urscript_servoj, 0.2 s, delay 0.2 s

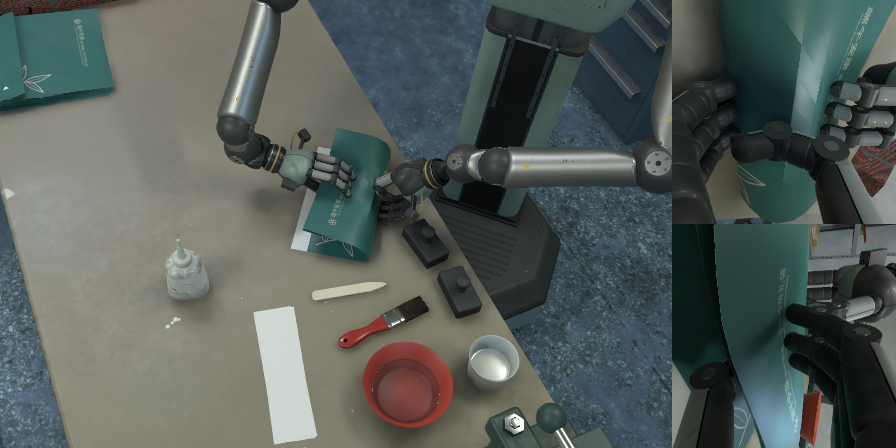R joints 46 52 -92 57 -58 68 -13, 389 -279 57, -16 93 -32, -5 32 95, 0, tips 0 -10 145, 23 11 147, 0 8 143, -23 11 147. L joints 53 11 -105 90 -16 -22 -121, 381 -217 48, 12 -71 -69, 11 -69 72, 4, tips 0 -23 107, 23 -44 147, 0 -45 147, -23 -46 147. Torso joints 800. Camera 1350 3 1425, -53 -16 -83, -36 93 5
servoj([0.8081, 0.9129, -1.6024, 1.0008, -1.0053, 1.1810, -0.2316]) # right
rq_move(255) # right
set_thumb([0.000, -0.010, 0.145]) # right
set_index([0.023, 0.011, 0.147]) # right
set_middle([0.000, 0.008, 0.143]) # right
set_ring([-0.023, 0.011, 0.147]) # right
servoj([0.9255, 0.2003, -1.8394, 1.5774, -0.2714, -0.3812, -2.1052]) # left
rq_move(247) # left
set_thumb([0.000, -0.023, 0.107]) # left
set_index([0.023, -0.044, 0.147]) # left
set_middle([0.000, -0.045, 0.147]) # left
set_ring([-0.023, -0.046, 0.147]) # left
set_torso([0.800])

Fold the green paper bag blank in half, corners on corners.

servoj([0.8197, 0.8647, -1.6534, 0.9477, -0.9893, 1.2081, -0.2442]) # right
set_thumb([0.000, -0.004, 0.142]) # right
set_index([0.023, 0.009, 0.147]) # right
set_middle([0.000, -0.003, 0.139]) # right
set_ring([-0.023, 0.010, 0.147]) # right
servoj([0.9240, 0.1990, -1.8397, 1.5737, -0.2682, -0.3770, -2.1069]) # left
rq_move(248) # left
set_index([0.023, -0.043, 0.147]) # left
set_ring([-0.023, -0.044, 0.147]) # left
